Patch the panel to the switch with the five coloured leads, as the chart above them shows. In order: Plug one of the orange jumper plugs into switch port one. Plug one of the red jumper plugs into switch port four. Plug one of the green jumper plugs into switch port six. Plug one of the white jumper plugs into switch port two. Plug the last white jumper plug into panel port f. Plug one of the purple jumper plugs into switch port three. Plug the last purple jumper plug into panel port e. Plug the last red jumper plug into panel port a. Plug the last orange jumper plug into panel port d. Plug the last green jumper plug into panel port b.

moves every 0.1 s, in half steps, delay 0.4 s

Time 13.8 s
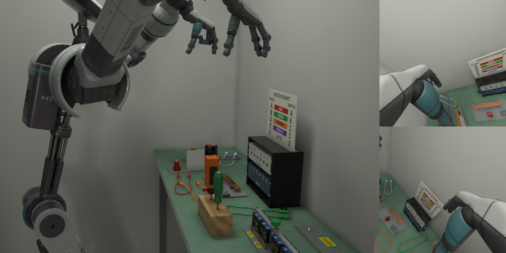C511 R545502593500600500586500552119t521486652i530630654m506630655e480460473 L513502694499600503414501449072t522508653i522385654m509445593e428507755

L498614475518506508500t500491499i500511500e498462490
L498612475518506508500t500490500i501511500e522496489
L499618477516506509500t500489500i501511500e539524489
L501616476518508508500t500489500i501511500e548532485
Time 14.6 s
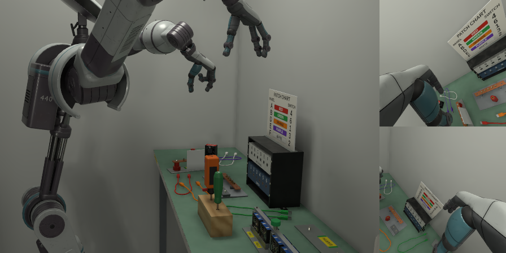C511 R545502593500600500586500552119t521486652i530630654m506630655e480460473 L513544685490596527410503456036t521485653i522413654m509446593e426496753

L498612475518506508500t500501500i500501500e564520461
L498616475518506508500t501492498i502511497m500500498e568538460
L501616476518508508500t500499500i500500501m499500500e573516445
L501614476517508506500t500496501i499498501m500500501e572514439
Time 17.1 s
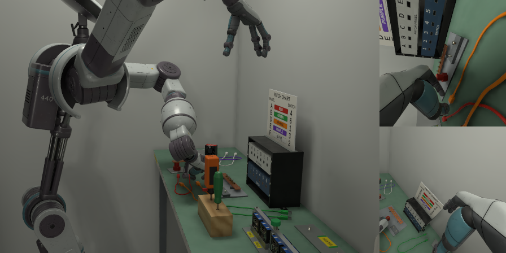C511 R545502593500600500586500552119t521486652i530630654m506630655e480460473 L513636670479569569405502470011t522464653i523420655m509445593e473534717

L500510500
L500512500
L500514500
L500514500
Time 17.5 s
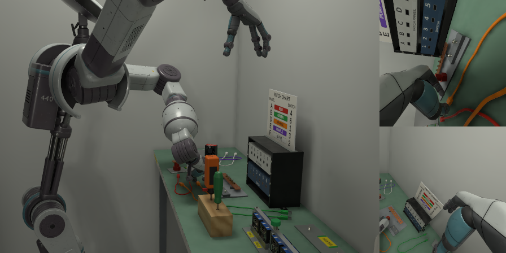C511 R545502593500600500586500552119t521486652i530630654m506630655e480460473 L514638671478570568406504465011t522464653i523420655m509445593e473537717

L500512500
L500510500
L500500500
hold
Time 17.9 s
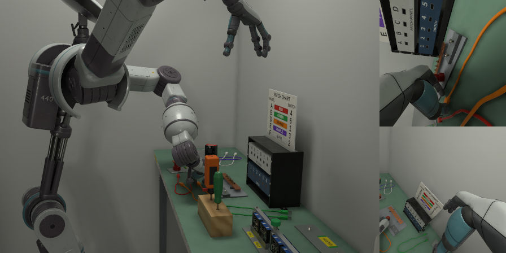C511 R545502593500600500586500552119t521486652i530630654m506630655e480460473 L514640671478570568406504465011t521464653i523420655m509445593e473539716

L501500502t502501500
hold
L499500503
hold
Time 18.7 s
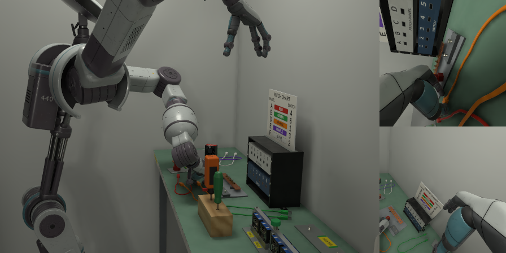C511 R545502593500600500586500552119t521486652i530630654m506630655e480460473 L514641671478570568406504465011t521464653i523420655m509445593e473540716

L500504500t501495500i501506500
Li501507500
Lt501495500i501508499
Lt501499500
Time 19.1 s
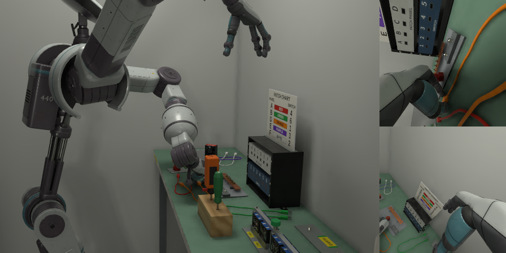C511 R545502593500600500586500552119t521486652i530630654m506630655e480460473 L514641671478570568406505465006t520460653i523422655m509445593e473540716

L498504501t502489496i503516495m500500498
L498498501t503479492i505526490m500501496
L498492501t504473489i506531487
L500484500t503474490m500500496
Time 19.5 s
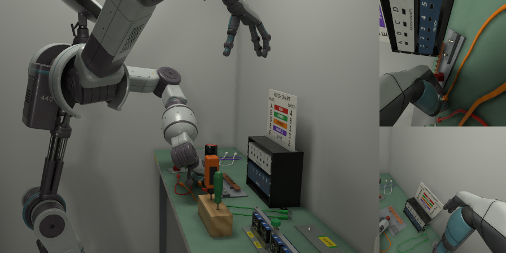C511 R545502593500600500586500552119t521486652i530630654m506630655e480460473 L514641671479569569406506465001t521457654i523425656m509445593e473540716

L500474500t503478492i504526490m500500496
L500468500t502485495i503519493m500500496
L499470498t502489497i501515495m500500496
L500474500m500500496e501480502
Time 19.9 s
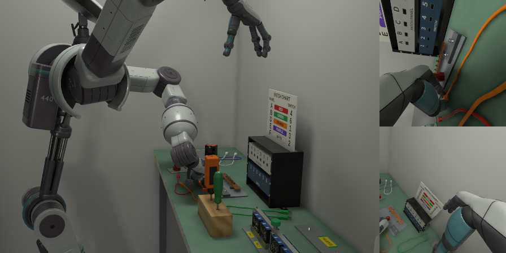C511 R545502593500600500586500552119t521486652i530630654m506630655e480460473 L513640671478570569406505465000t521455653i524427656m509446589e473540716

L500482500t504487496i501514495m500500496e501482502
Lm500500496
L500498500
Lm500499498
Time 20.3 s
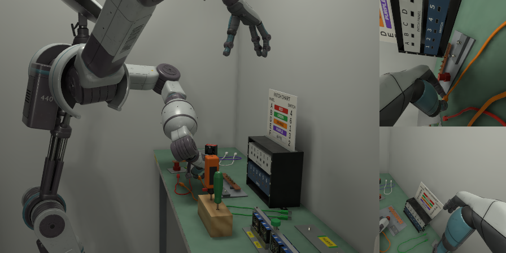C511 R545502593500600500586500552119t521486652i530630654m506630655e480460473 L513634671479570568406505465000t520456653i524428655m509446584e472536718

L500500500
hold
L500494500
L500482500
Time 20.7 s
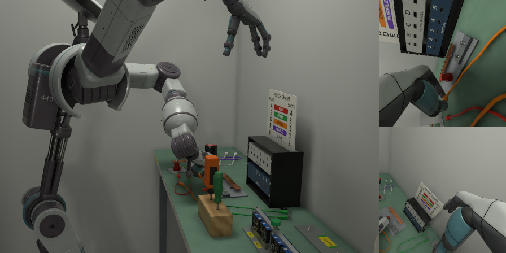C511 R545502593500600500586500552119t521486652i530630654m506630655e480460473 L514632671478570568406505465000t521456653i524428655m509446580e472534718

L499464498
L497446497500504500500e495460509
L497426497500506500500e492442512
L494410496500510500500e487430516
L493400492500512500500t503486496m500499499e483426517
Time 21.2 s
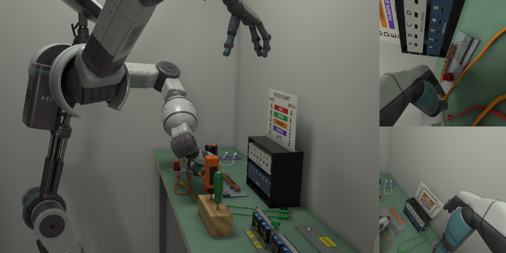C511 R545502593500600500586500552119t521486652i530630654m506630655e480460473 L514631671478570568406505465000t521456653i524428655m509445579e472533718

L490392491501516502500e480420519
L490388491501516502500t503483495i503517494e475416519
L490388491501516502500t503480494i503520493e471416518
L490386491502516499500t504478492i504523491e467416515
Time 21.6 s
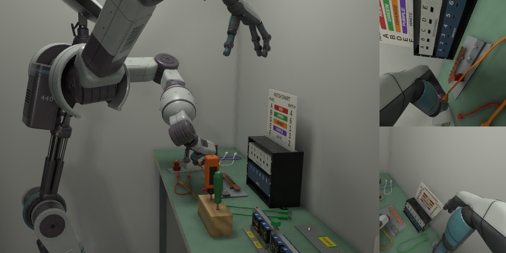C511 R545502593500600500586500552119t521486652i530630654m506630655e480460473 L513617670482570569405506469000t521456653i524428655m509445579e470523721

L490386491502518499500t504477491i504524490e462416518
L490388491500518500500t504478492i504523491e457420517
L490388491500516500500t504476491i505526490e452422519
L491386493500516500500t504473489i505528488e447426519
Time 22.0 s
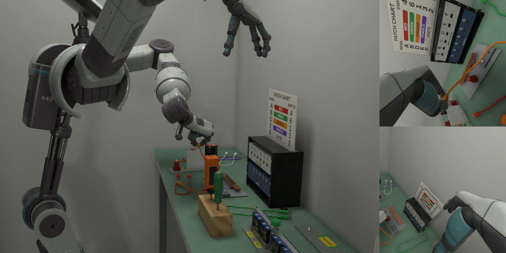C511 R545502593500600500585501552119t521486652i530630654m506630655e480460473 L511594669490570571402505481000t521456653i524428655m509444578e465506724

L491386493500516500500i504529488e443428519
L490390491501516502500i500529487e444436521
L492386490500518500500t507474489i502529487e437434519
L492390490500518500500t508474490i505529488e438442516
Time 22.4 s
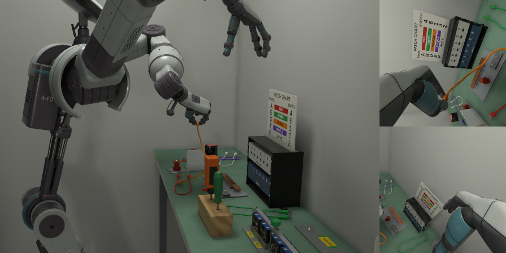C511 R545502593500600500585501552119t521486652i530630654m506630655e480460473 L509571667499569572400506493000t521455653i525428656m509444578e457490728

L491392489500518500500e439448516
L495402476500516500500e458458504
L502416462500518500500e474464495
L511434442500518500500i505528488e500466474
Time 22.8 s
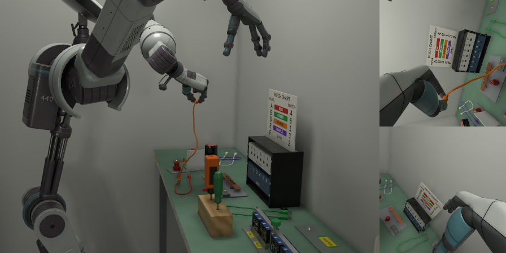C511 R545502593500600500586500552119t521486652i530630654m506630655e480460473 L508548665508569572400506506000t519455652i524428655m509444578e445476732

L517456424500518500500t506474490i505527489e524474462
L525468406499518498500i505528488e543478446
L528480398500520500500t504480493i502522491e550480437
L527486396500520500500t504482494i503519493e551482434
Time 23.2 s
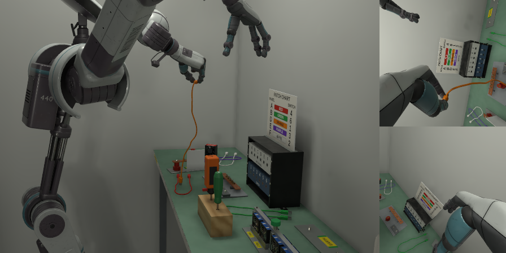C511 R545502594500600500585500552119t521486652i530630654m506630655e479460473 L507528660518569570402506519000t521455653i524428656m509444578e436466733

L526494403498520501500t504480493i504521492e549492439
L521506423497520499500t504477492i504524491
L516522448499522498500t505474490i505527489
L508548482499522498500t504473489i505529488
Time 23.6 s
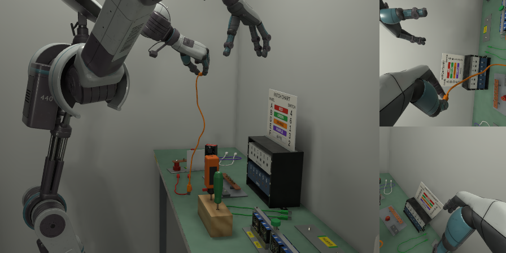C511 R545502593500600500586500552119t521486652i530630654m506630655e479459473 L512520642527569568405506531000t522455653i524428656m509444578e443461723

L501568513497522499500
L496586538497522499500i505528488e490564566
L492596551498522501500t505477491i503526489e478568580
L492600555498522501500t504479493i502523491e471576583
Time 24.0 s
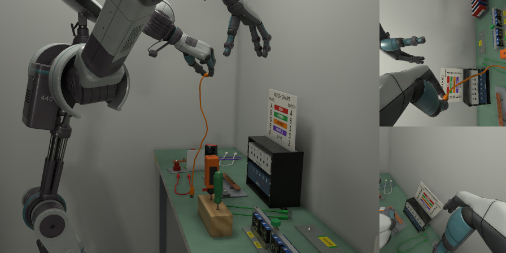C511 R545502593500600500586500552119t521486652i530630654m506630655e480460473 L517521626536569563410506544000t522455653i524428656m509444578e451461714

L494598554500522500500t504486496i501517494e467584584
L501598551500522500500t504489497i496515495e463586580
L508598546498522501500t505487496i501514495e462588571
L519594542497522499500t504484495i502515494e461582563
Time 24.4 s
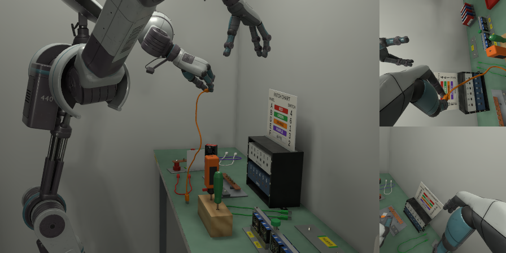C511 R545502593500600500585500552119t521486652i530630654m506630655e480460473 L517537630545569557418507557000t522455652i526428656m509444578e450473725

L528592538498522501500t503481494i503518493
L536590535500522500500t502484495i502516495
L539588534500522500500t502482494i503518494e467572541
L539590534498522501500t502479493i503522492e469568534
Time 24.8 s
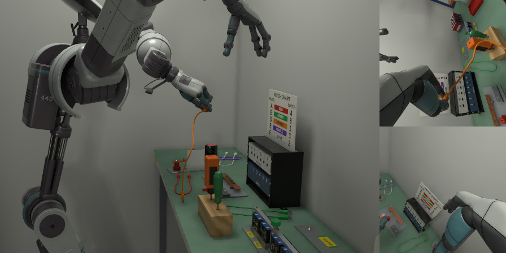C511 R545502593500600500585500552119t521486652i530630654m506630655e480460473 L517557640554569549428507569000t523456653i524428656m509444578e443489740

L539588534497522499500t502477491i504525490e469562530
L539588534497522499500t503474490i505527489
L541586533498522501500t503473489i506529488
L541588533498522501500
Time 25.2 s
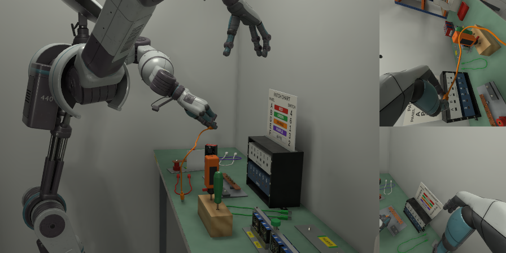C511 R545502593500600500586500552119t521486652i530630654m506630655e480460473 L524575647560569541439507579000t524456653i524427656m509444578e437505749

L541588533498522501500e489548509
L541586531500522500500e495542504
L542578530500520500500e502536499
L540570525498516501500t502476491i505526489e509536496
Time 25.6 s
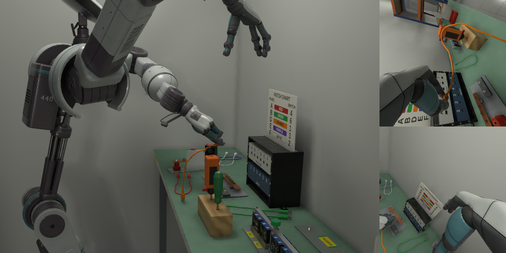C511 R545502593500600500586500552119t521486652i530630654m506630655e480460473 L532593654566569530452508587000t523455653i524427656m509444578e432517754

L541558520498512501500t502474490i505529488e514532492
L541546516499508498500t502477492i505525490e518526491
L541534511499504498500t501484495i501519493m500500499e521520487
L535530507500502500500t503489497i498515495e521518487
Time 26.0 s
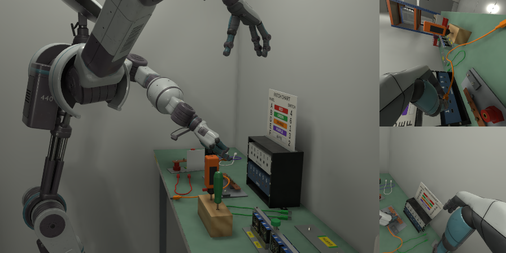C511 R545502593500600500586500552119t521486652i530630654m506630655e479460473 L541611660569569520465507594000t523455653i524427656m509444578e431526755

L533520506
L523514504i501514495
L516512502t503487496m500500501
L510506503
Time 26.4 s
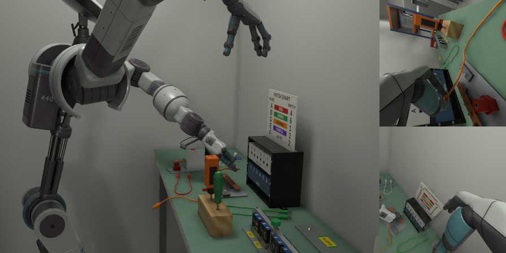C511 R545502593500600500586500552119t521486652i530630654m506630655e480460473 L549621663571569515471508595000t521455653i528428656m509444578e435532753

hold
hold
hold
hold
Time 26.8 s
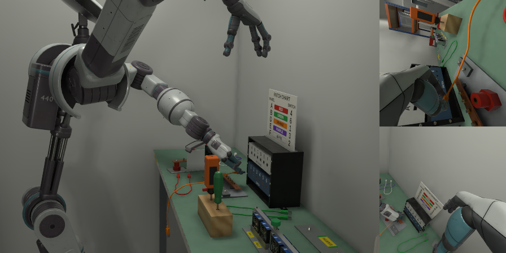C511 R545502593500600500586500552119t521486652i530630654m506630655e480460473 L554624664571569515472508596000t522456653i524427655m509444578e438534751

hold
hold
hold
L502500499500502500500
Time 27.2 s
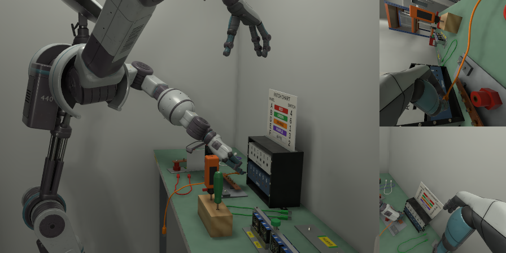C511 R545502593500600500586500552119t521486652i530630654m506630655e480460473 L555625664571569515472508596000t522456653i524427655m509444578e438535751

L506500500501504502500
L512498502503506501500
L516496502503508501500
L515500500503508503500
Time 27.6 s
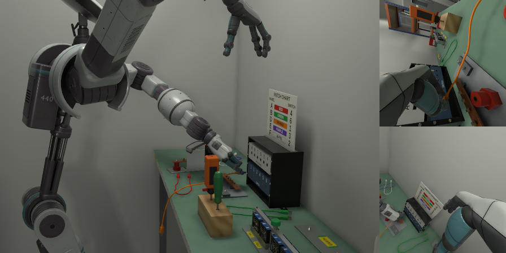C511 R545502593500600500586500552119t521486652i530630654m506630655e480460473 L555625664571569515472508596000t522456653i524427655m509444578e438535751

L516498502503508503500
L515498500503506501500
L509500501501504502500
hold
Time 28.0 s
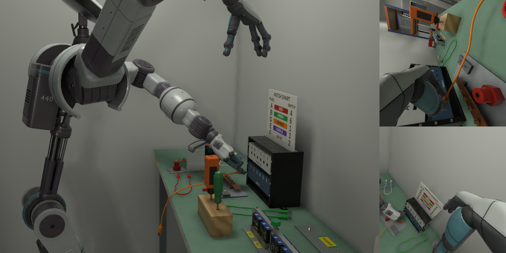C511 R545502593500600500586500552119t521486652i530630654m506630655e480460473 L556624664571569513475507597000t522456653i524427655m509444578e440532749

hold
hold
hold
hold
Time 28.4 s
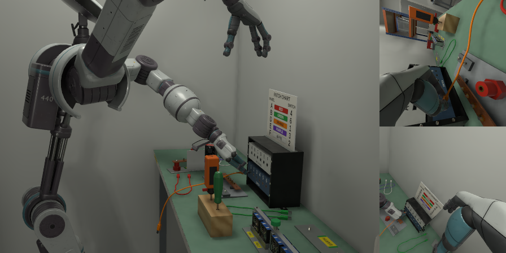C511 R545502593500600500586500552119t521486652i530630654m506630655e480460473 L559624664570570511480505598000t522456653i524427655m509444578e444527747

hold
Lt501487496
L502500499
L504502499500502500500
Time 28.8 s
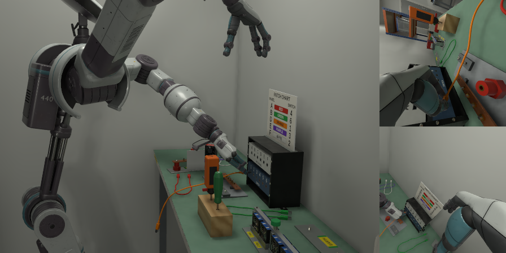C511 R545502593500600500586500552119t521486652i530630654m506630655e480460473 L559624665570570511480505598000t522456653i524427655m509444578e444527747

L504502500
L507500501
L507500501
L509500501
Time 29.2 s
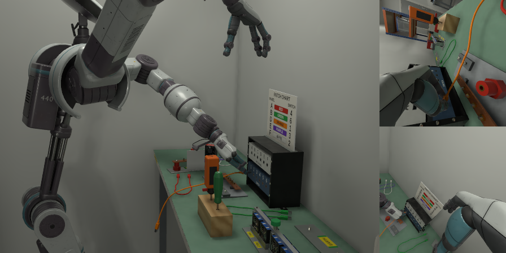C511 R545502593500600500586500552119t521486652i530630654m506630655e480460473 L559624664570570511480505598000t522456653i524427655m509444578e444527747

L510500503t501486495i502515495
L512500504t501483494i503518494
L514502503t502480493i504521493
L514502503t502477492i504523491
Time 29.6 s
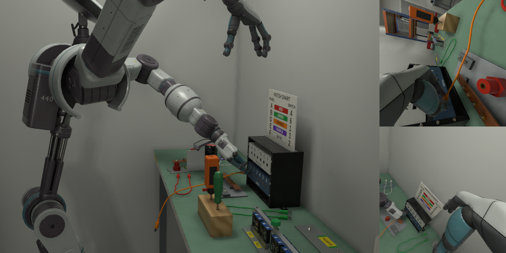C511 R545502593500600500586500552119t521486652i530630654m506630655e480460473 L560624664570570510481505598000t522456653i524427655m509444578e445526746

L503502501500500500500t502475490i504526489
Lt502472489i504528488
hold
Lt503473489
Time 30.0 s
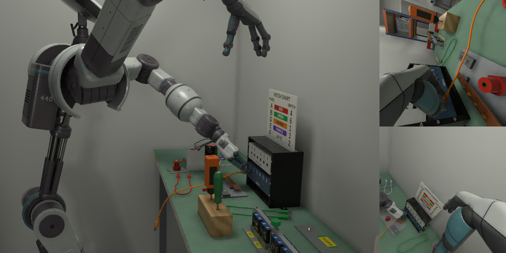C511 R545502593500600500586500552119t521486652i530630654m506630655e480460473 L561624665570570510481505598000t522456653i524428655m509444578e446526746

Lt502472489
hold
L500500500500500500500
hold
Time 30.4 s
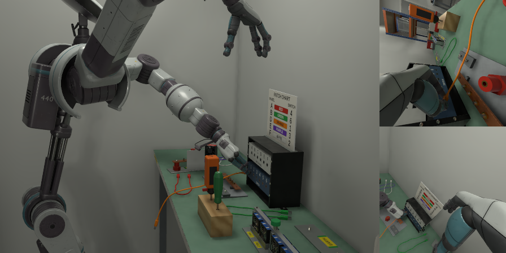C511 R545502593500600500586500552119t521486652i530630654m506630655e480460473 L562624665570570510481505598000t522455653i527428656m509444578e446526746

hold
hold
hold
L500500500500500500500
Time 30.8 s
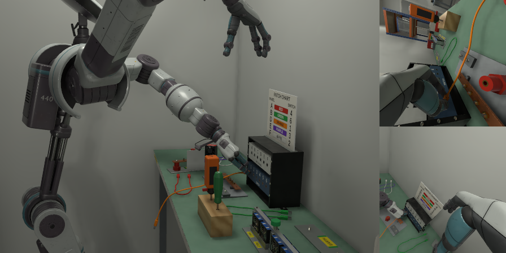C511 R545502593500600500586500552119t521486652i530630654m506630655e480460473 L562624665570570510480505598000t523455653i529428656m509444578e446527746

hold
Lt503473489i501529487
hold
Lt502482494i501520493
Lt502496499i504505499
Lt501500500i503500500
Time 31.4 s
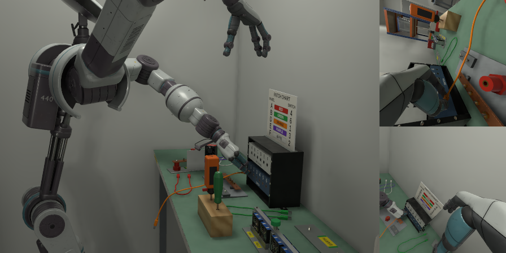C511 R545502593500600500586500552119t521486652i530630654m506630655e480460473 L562624665571570510480506598000t523455653i529428656m509444578e445527746

Lt500501500i501500500
Li501500500
Lt500501500i501500500
Lt500503499i501497499
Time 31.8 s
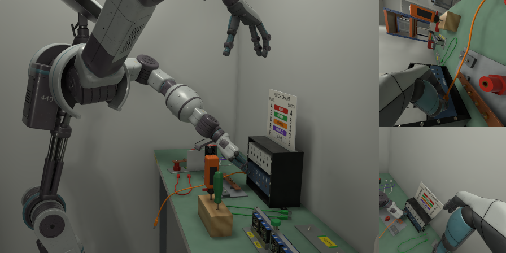C511 R545502593500600500586500552119t521486652i530630654m506630655e480460473 L562624665571570510480506598000t523456653i526427656m509444578e445527746

Lt500503499i501497499
Li501497499
Lt499500500i498498500m500501505
L497502499t499500501i497500500m500501507
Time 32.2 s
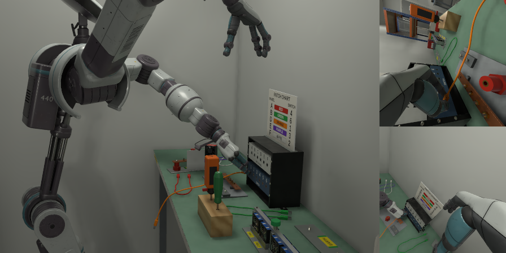C511 R545502593500600500586500552119t521486652i530630654m506630655e480460473 L562624665571570510480506598002t524458653i528425656m509444578e445527746

L492508497503502497500i497501500m500500507
L489514494505502496500t499500501i497502500m500500508
L487514494504502494500t499500500m500500507
L492508497502502495500m500501506
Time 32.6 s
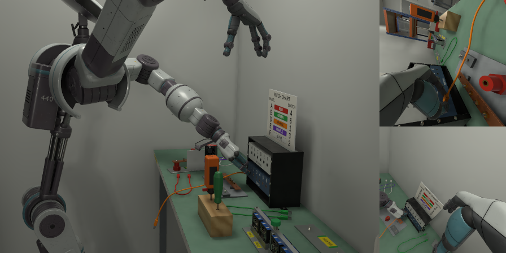C511 R545502593500600500586500552119t521486652i530630654m506630655e480460473 L562624665571570510480505598006t523460652i529422655m509444579e445527746

hold
L497502499501500497500
L500500500
L500502500500500500500
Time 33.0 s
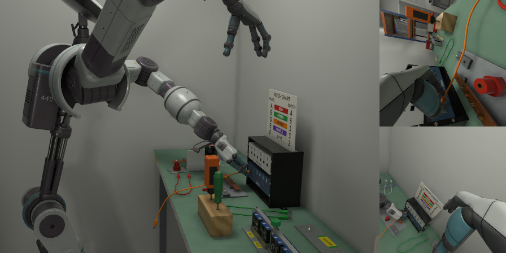C511 R545502593500600500586500552119t521486652i530630654m506630655e480460473 L560626664572568511481504598005t522460653i524423655m509445590e444530747

hold
L500500500i500502500
Lt499496500i500506500
Lt499495500i500507500
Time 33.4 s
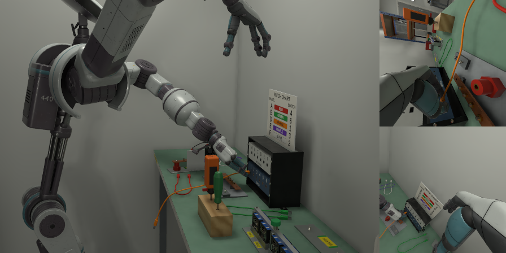C511 R545502593500600500586500552119t521486652i530630654m506630655e480460473 L560627664574567511482503598005t522460653i524424655m509446593e443533748

Lt500495500i501507500
Lt501490497i502512496m500500499
Lt503475490i505527488m500500497
Lt505461481i508539478m500501496
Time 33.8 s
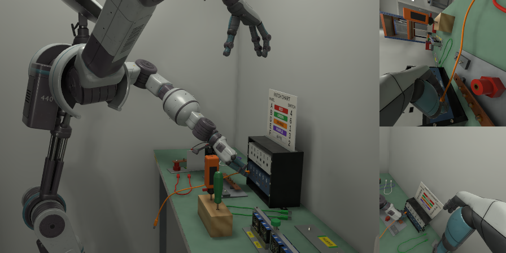C511 R545502593500600500586500552119t521486652i530630654m506630655e480460473 L560627664574567511482503598003t522460653i524426656m509446593e443532748

Lt506459480i508539478m500500496
Lt506458480i507540478m500500496
Lm500500496
Lt506459481m500500496
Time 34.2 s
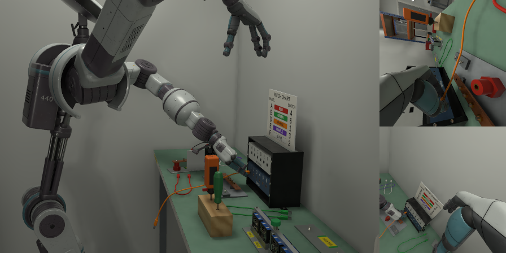C511 R545502593500600500586500552119t521486652i530630654m506630655e480460473 L560627664574567511482503598000t521458653i525430655m509446591e443532748

L507500501m500500496
L515500505
L523500508m500500496
L528498510
